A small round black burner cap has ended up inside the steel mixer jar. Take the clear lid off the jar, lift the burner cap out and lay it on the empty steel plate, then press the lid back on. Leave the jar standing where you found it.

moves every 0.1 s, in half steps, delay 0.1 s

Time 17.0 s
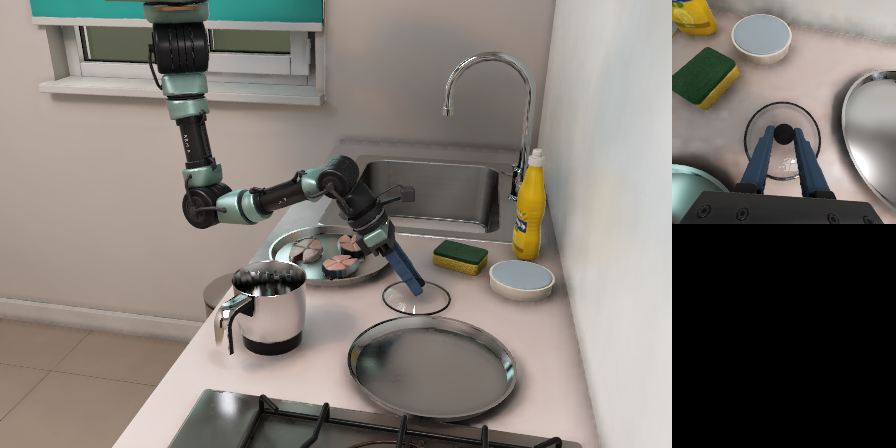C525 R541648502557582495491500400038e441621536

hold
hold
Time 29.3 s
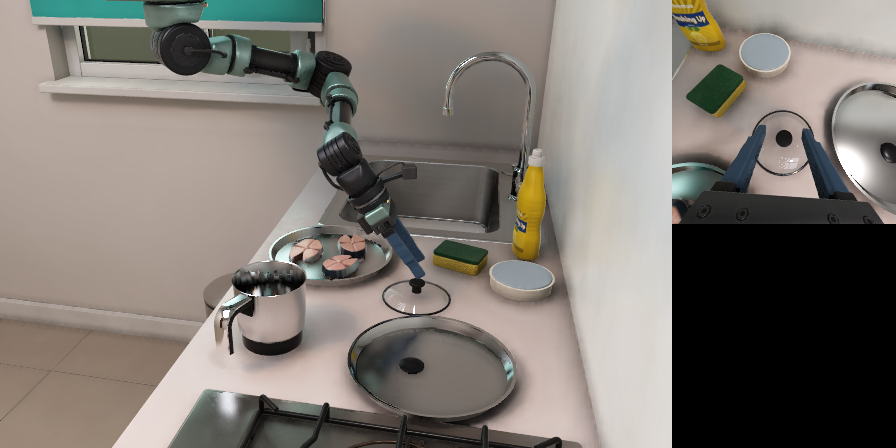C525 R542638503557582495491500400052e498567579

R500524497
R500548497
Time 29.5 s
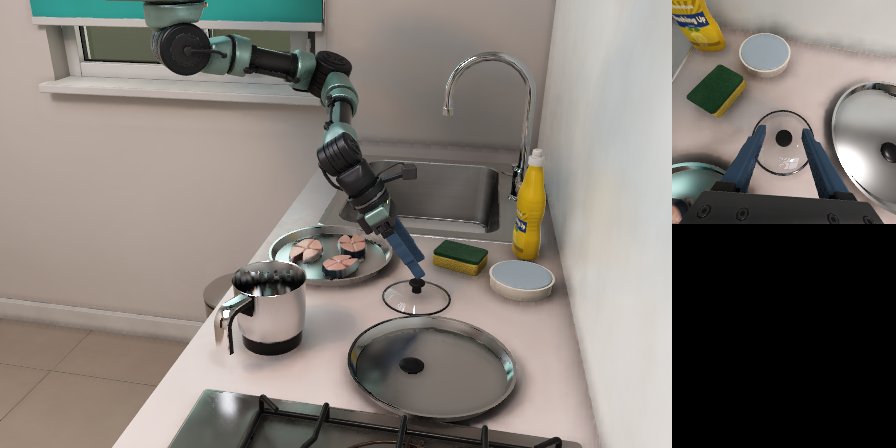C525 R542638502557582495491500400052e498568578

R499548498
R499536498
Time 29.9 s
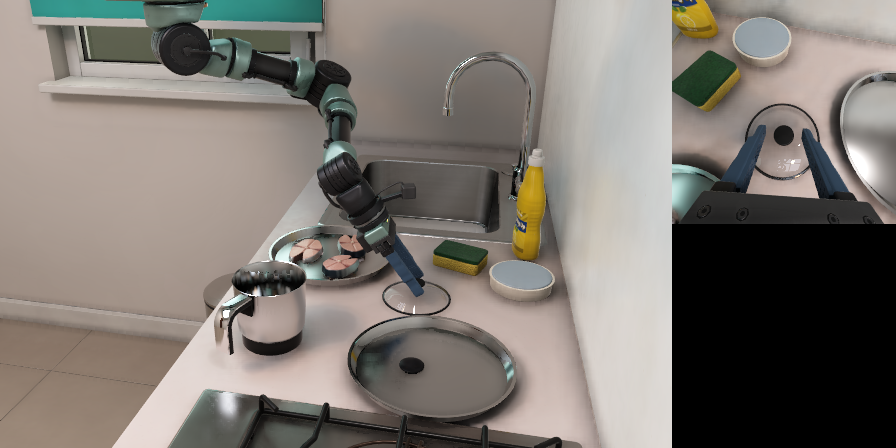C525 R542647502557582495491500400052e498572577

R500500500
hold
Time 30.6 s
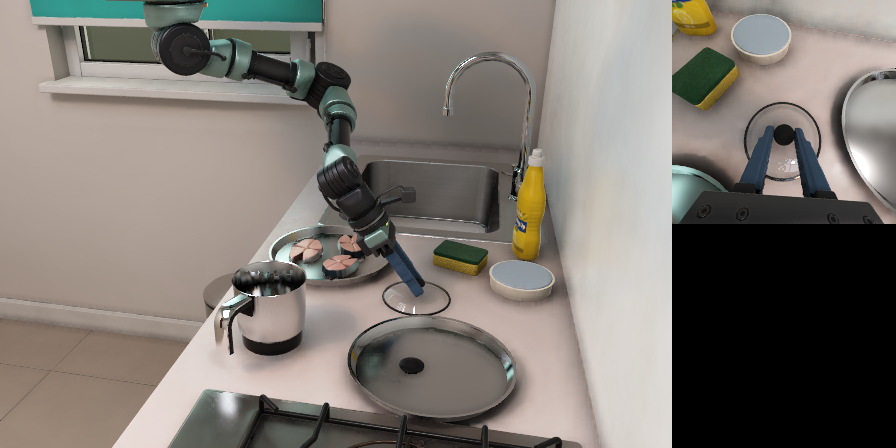C525 R542648502557582495491500400028e498572576

hold
R500496500
R500470500500502500500
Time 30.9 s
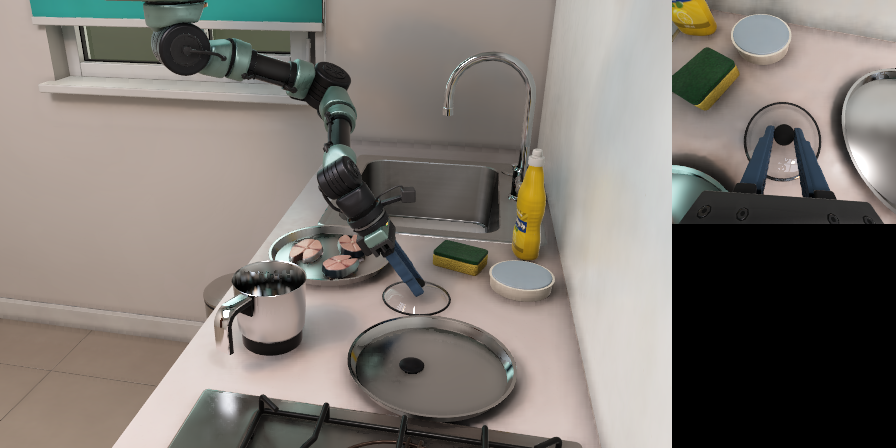C525 R542648502557582495491500400028e498572576

R500440500500506500500
R496416498500508500500
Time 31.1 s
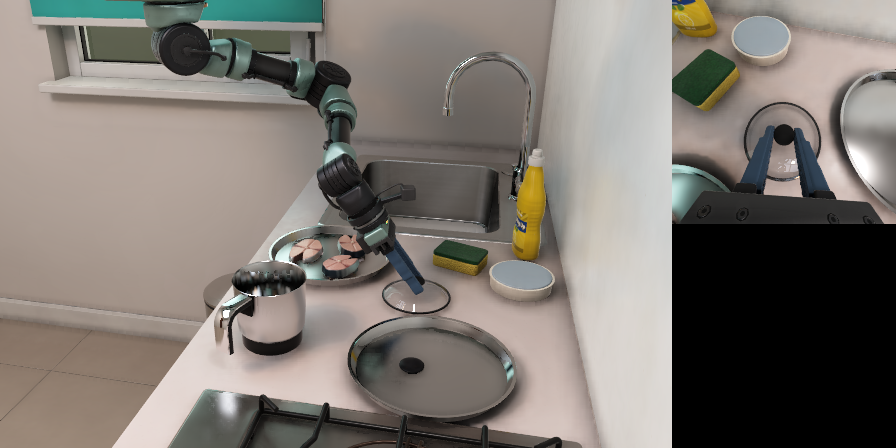C525 R542645502557582494490500400027e498571577

R491402494500508500500
R476402485500508500500
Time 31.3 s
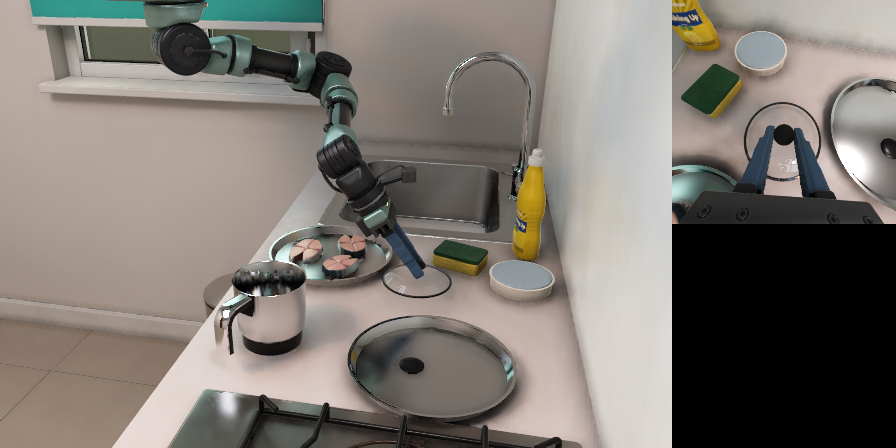C525 R541636502557582493487500401027e498566579

R459412476500508500500
R438432464500512500500
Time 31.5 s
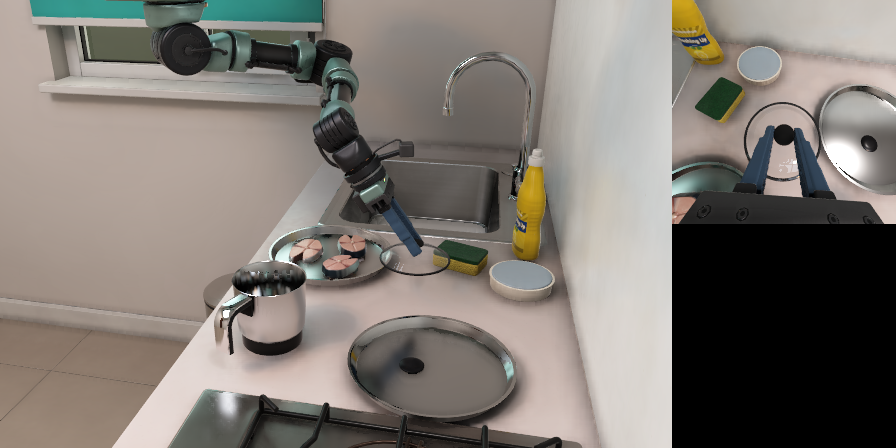C525 R538622500557582490483500401027e500558580

R422454456500514500500
R413476450500514500500
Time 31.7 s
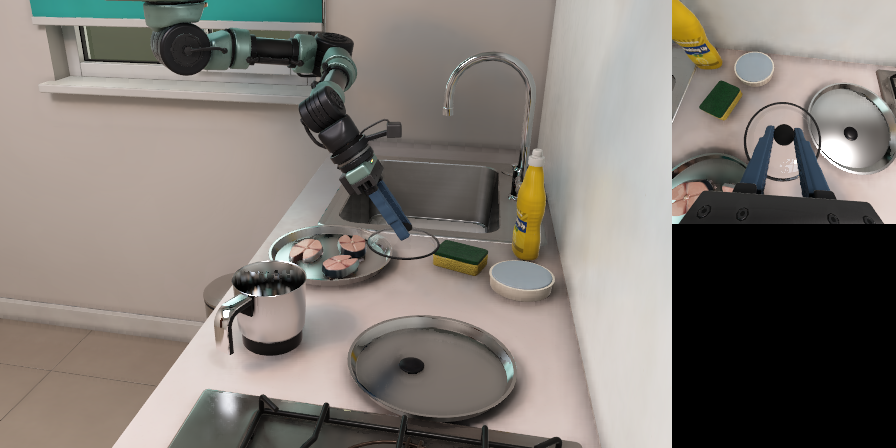C525 R532617497556582488480500402027e500557579

R409492448500514500500
R406500448500514500500
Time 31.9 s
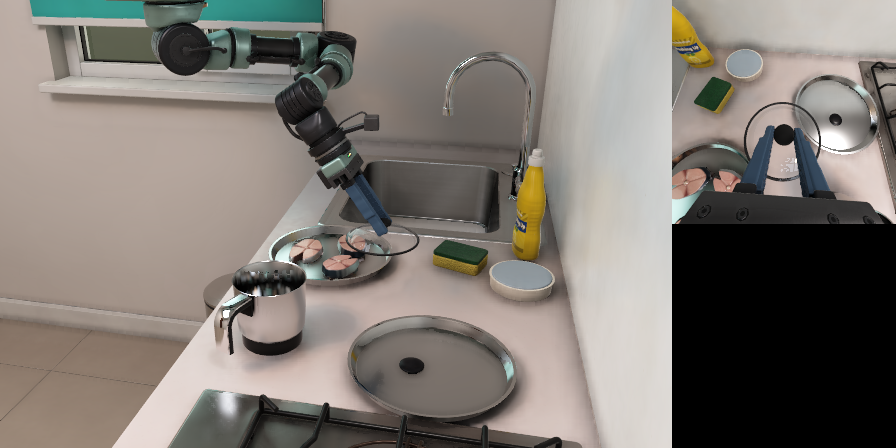C525 R520614490555582484473500404027e503556571

R407504449501512502500
R407504449501510502500
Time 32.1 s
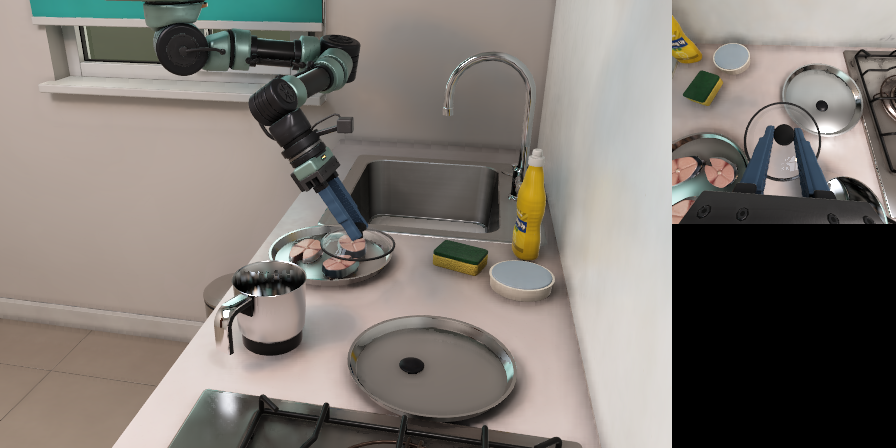C525 R512614485555582482469500405027e504557567

R407504449500510500500
R407504449500510500500e503494400
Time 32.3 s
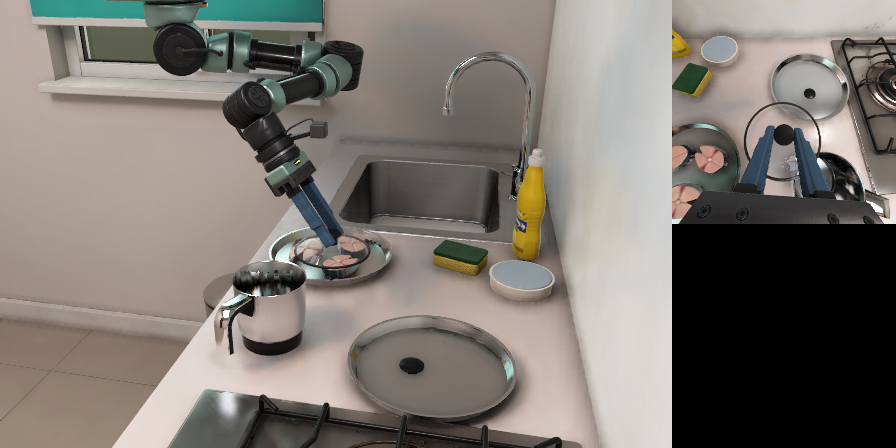C525 R501614480554582480465500406027e505559557

R412504453498510501500e498460397
R431502461498508501500e493454413
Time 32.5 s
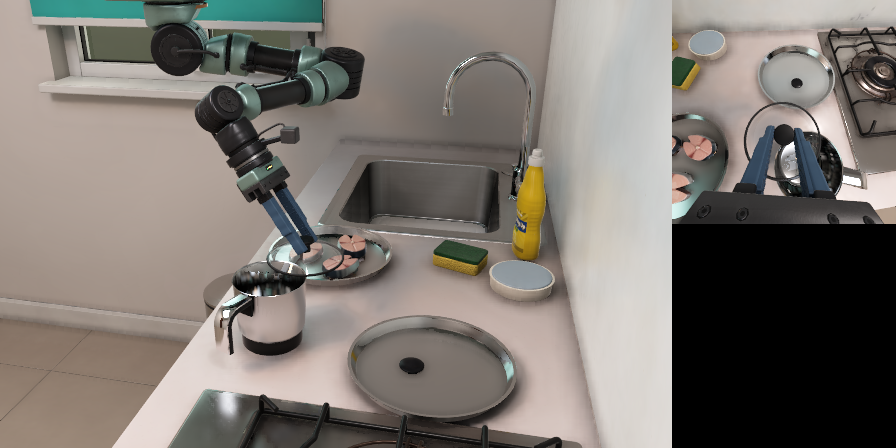C525 R488615473553582478461500408027e505556540

R450502473500506500500e489470436
R475500486e492484466
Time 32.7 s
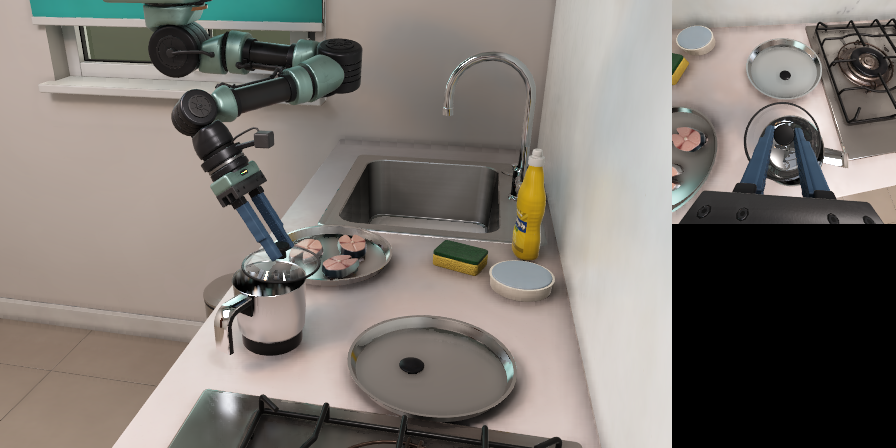C525 R483615470552582476459500409027e504554536

Re500490493
R500502500
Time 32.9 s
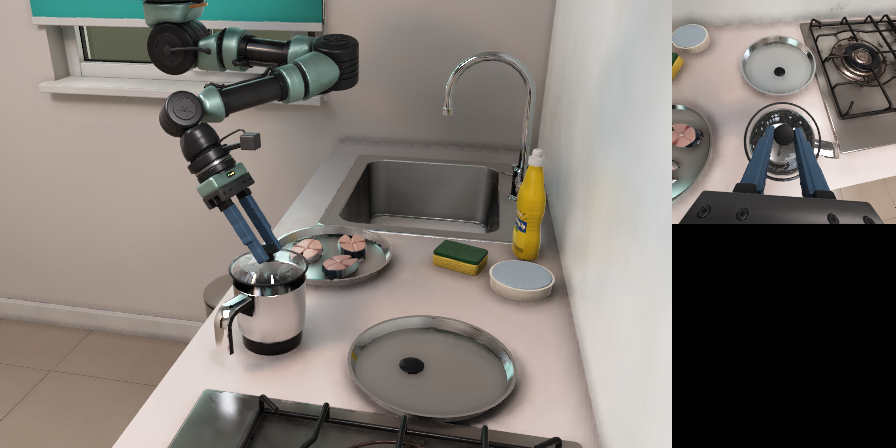C525 R479615468552582476458500409027e503551531

hold
R500500500
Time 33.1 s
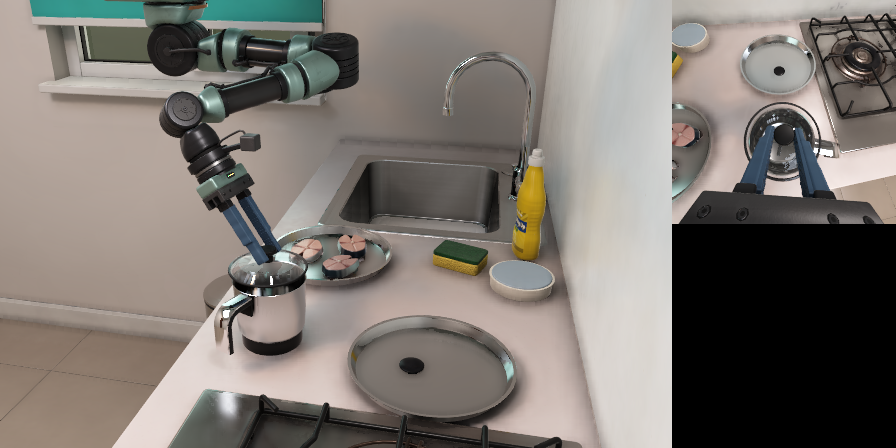C525 R479615468552582476457500409027e503551531

R500510500
R500520500
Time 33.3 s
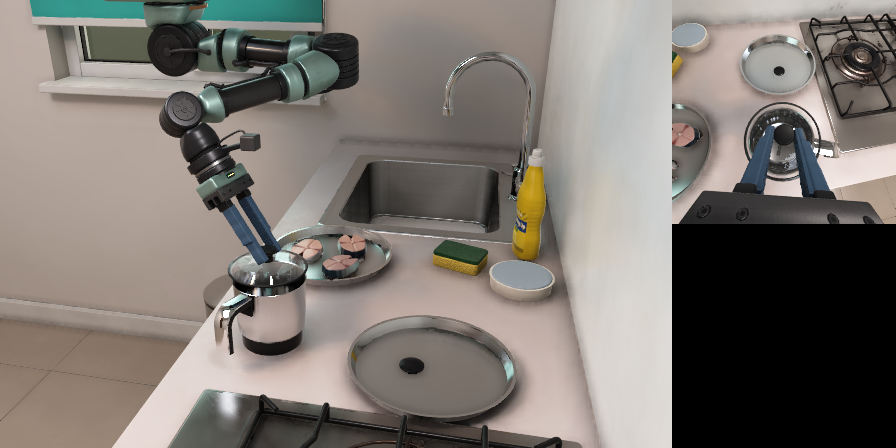C525 R479615468552582476458500409027e503552531

R500524500
R500520500
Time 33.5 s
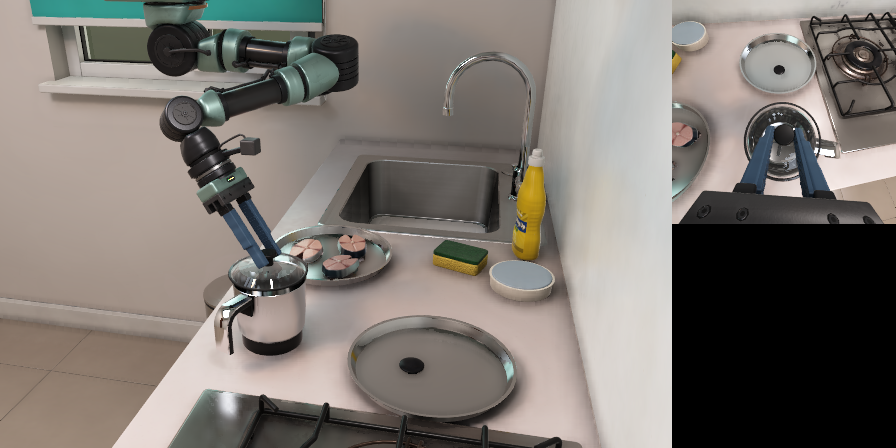C525 R479617468552582476458500409027e503552531

R498518501
R498522501
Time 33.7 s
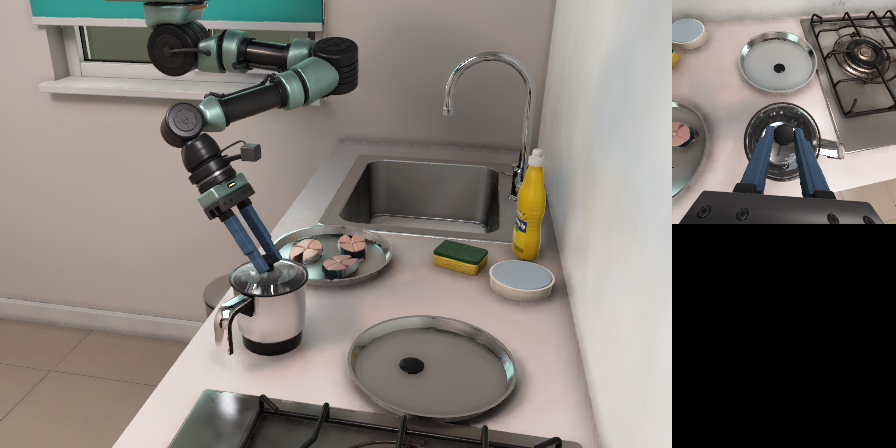C525 R479619468553581475458500409028e503553531

R498524501
hold
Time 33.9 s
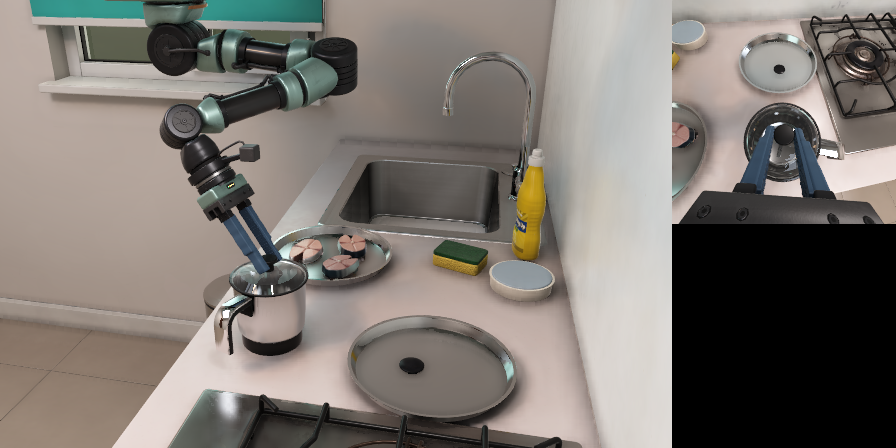C525 R479619468554580475458500409028e503554530

hold
R498508501
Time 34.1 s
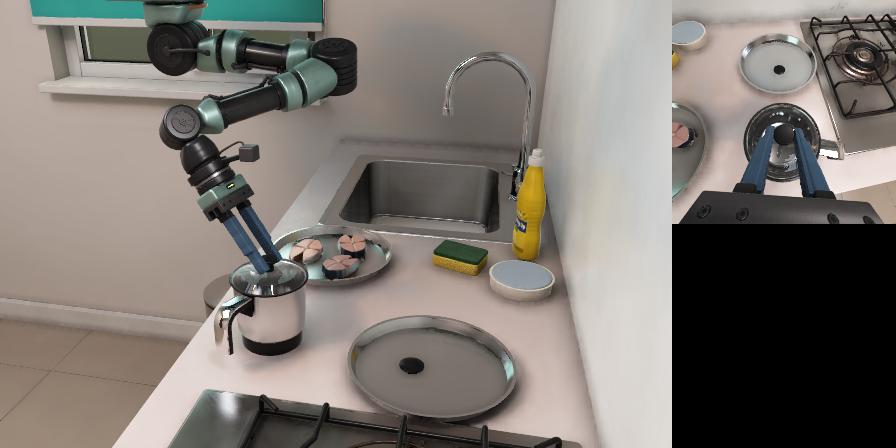C525 R479619468554580475458500409028e503554530

R498498501
R498494501
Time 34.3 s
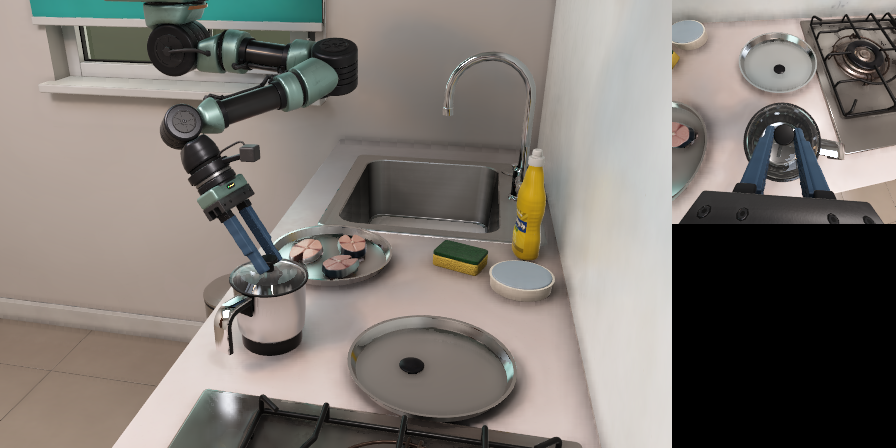C525 R479619468552581475458500409028e503554531

hold
hold
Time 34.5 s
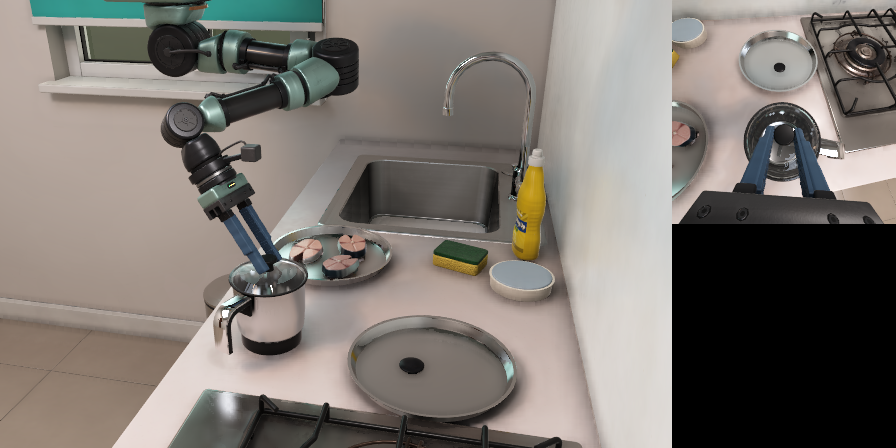C525 R479619469552582476457500410028e503553531

hold
R500500500500500500500
hold
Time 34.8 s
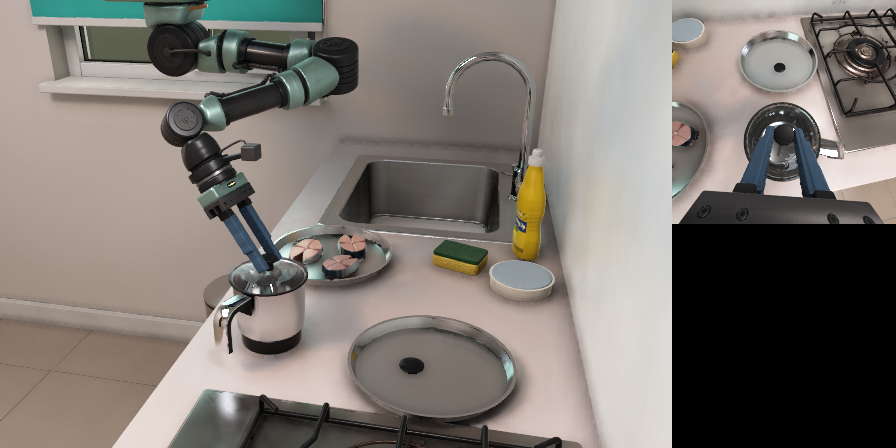C525 R479619468552582476457500409027e503553531

hold
hold
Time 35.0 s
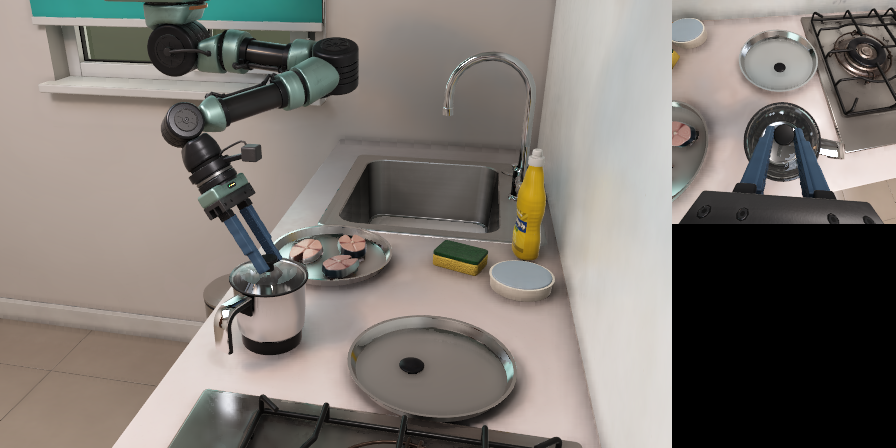C525 R479619469552582476457500409027e503553531

R500498500500500500533
hold
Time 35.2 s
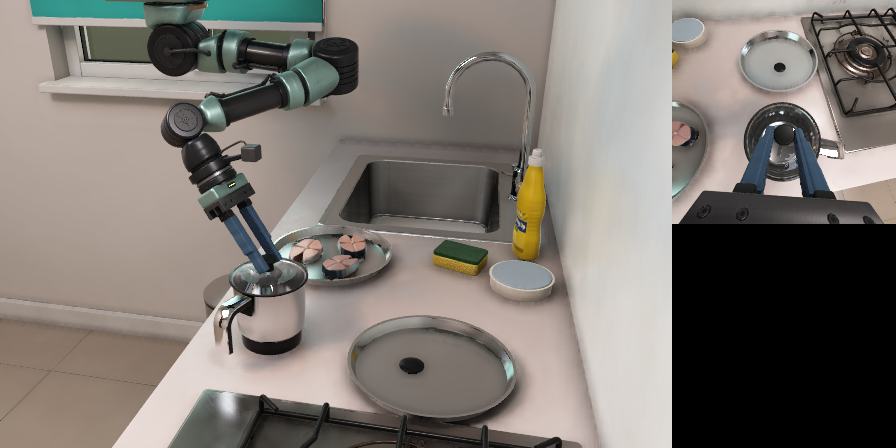C525 R479619468552582476457501409031e503553531

hold
hold
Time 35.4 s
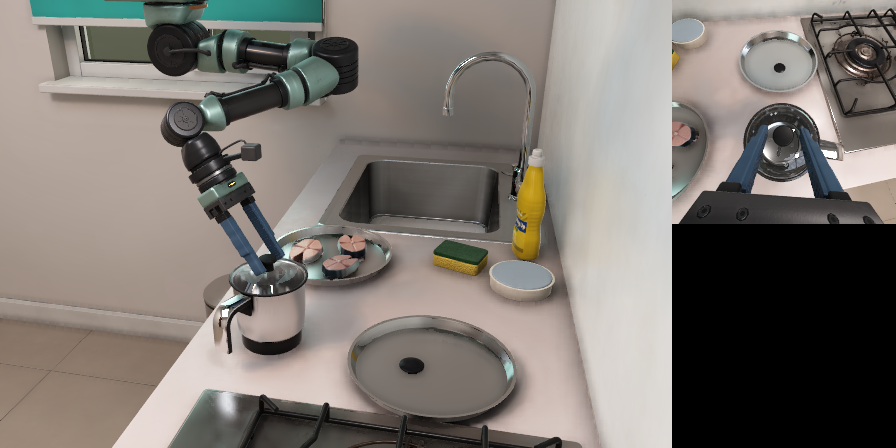C525 R479619468552582476457500409060e503553531

R498500501
R498476501
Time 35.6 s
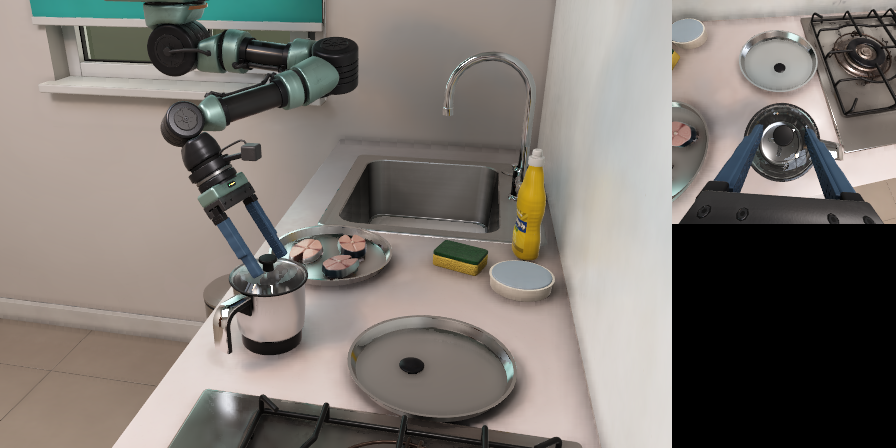C525 R479619469552582476458500409060e503553531

R496444501
R485420506
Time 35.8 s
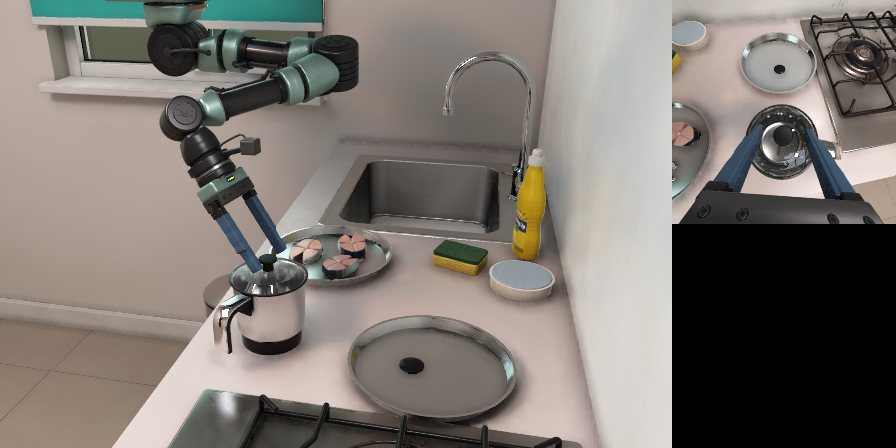C525 R479615469552582476457500409060e503552531

R474412512e489376488
R471424512e482356489
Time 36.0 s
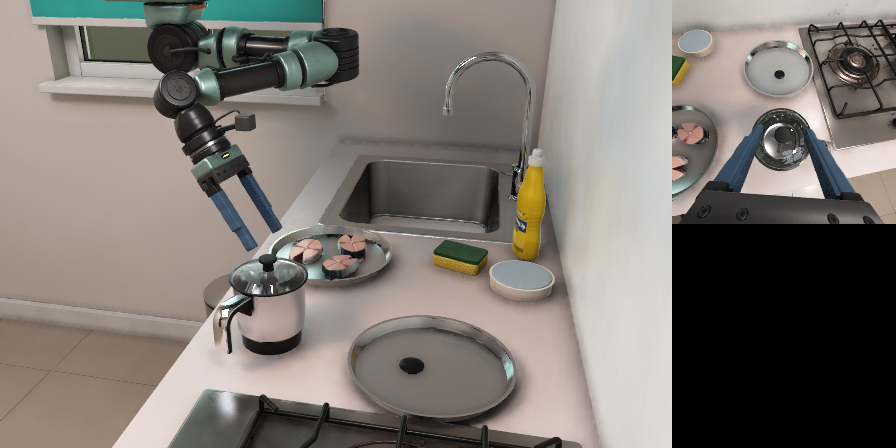C525 R476603470552582476457500410060e502539530

R476442511500500500500e482418496
R485468506e493472500
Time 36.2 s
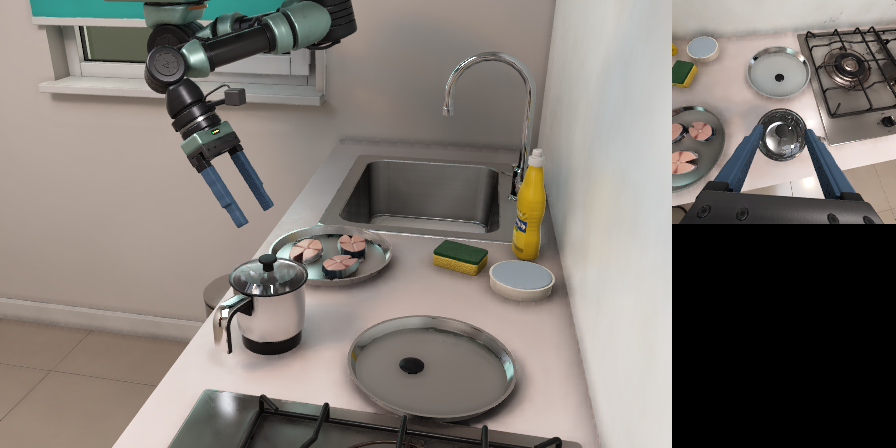C525 R474597471552582476457500410060e501532530

hold
hold
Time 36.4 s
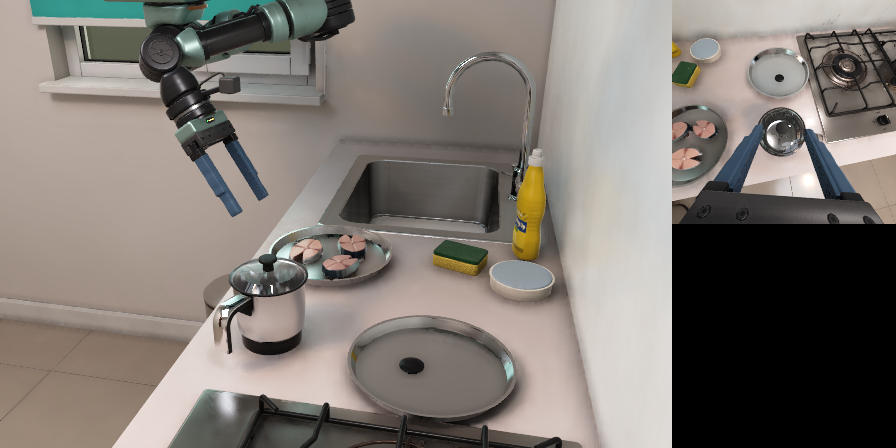C525 R472595472552582476457500410060e500528530

hold
hold
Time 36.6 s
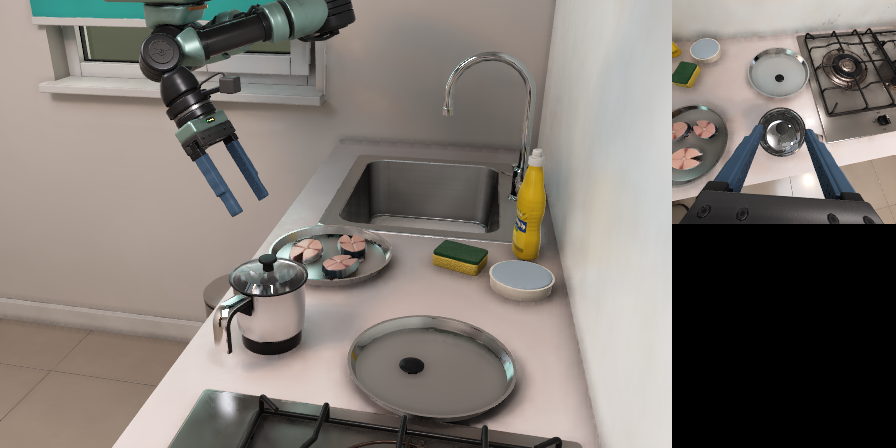C525 R472595471552582476457500410060e500528530

hold
hold
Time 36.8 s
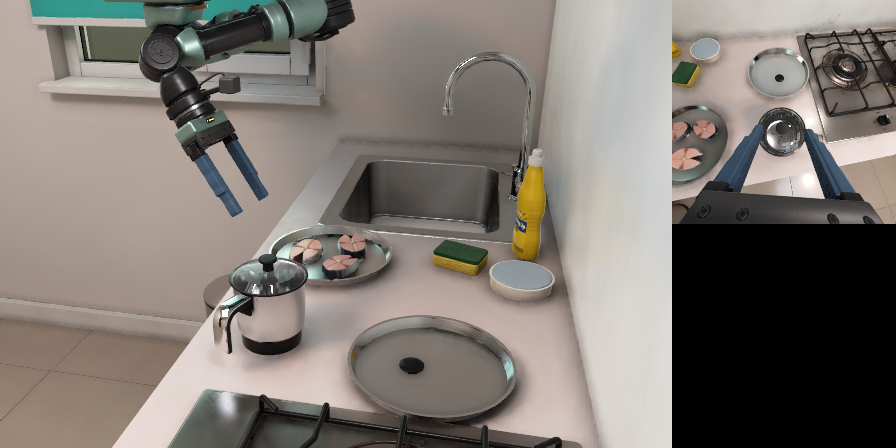C525 R473595471552582476457500410060e500528530

hold
hold
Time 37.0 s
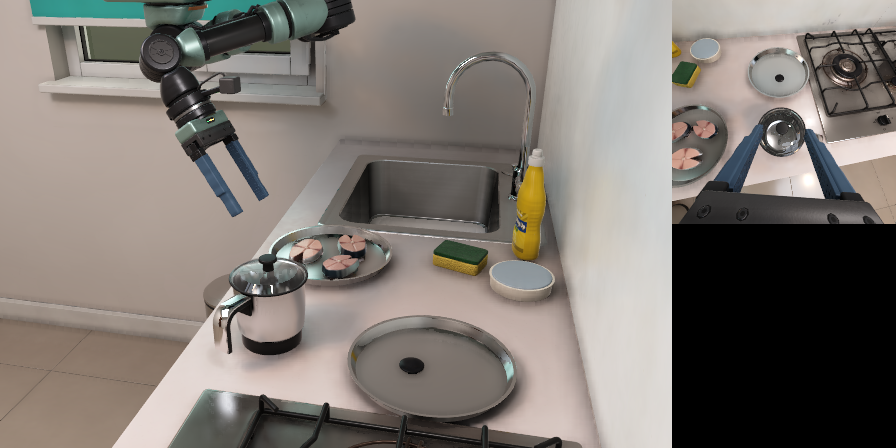C525 R473595471552582476457500410060e500528530

hold
hold
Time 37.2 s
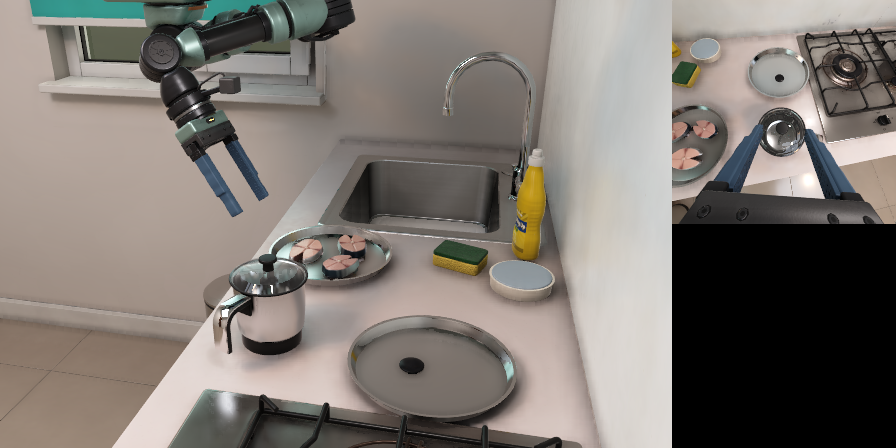C525 R473595471552582476457500410060e500528530

done
